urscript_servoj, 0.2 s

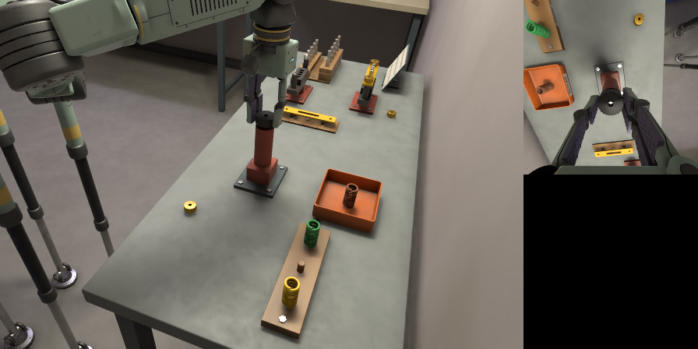R joints 57 118 -77 100 -60 97 154, 685 -4 1015, 0 0 -100, -96 28 0, 38. Torso joints 606. Base. Camera 799 -657 1394, -13 77 -63, 98 21 5
servoj([1.0011, 2.0554, -1.3374, 1.7464, -1.0509, 1.6923, 2.6935])
rq_move(175)
set_torso([0.606])
set_base([0.000, 0.000, 0.0000])

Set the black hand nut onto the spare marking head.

servoj([1.0043, 2.0561, -1.3402, 1.7505, -1.0519, 1.6876, 2.7061])
rq_move(255)
set_base([0.000, 0.000, -0.0005])
